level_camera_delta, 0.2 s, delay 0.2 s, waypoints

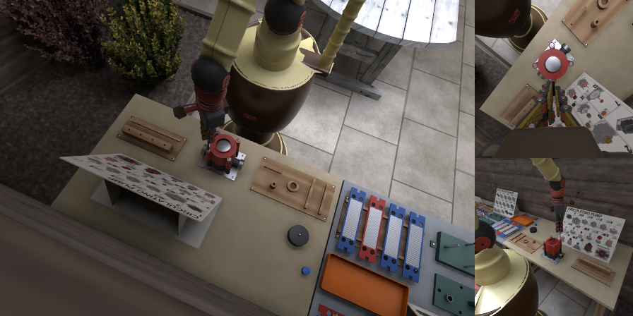R -23 736 409, -1 100 0, 37 0 -93, 4. Base. Camera 1756, 8 91 42, 100 -8 0

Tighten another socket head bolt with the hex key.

R499501495500606500496 B500500500
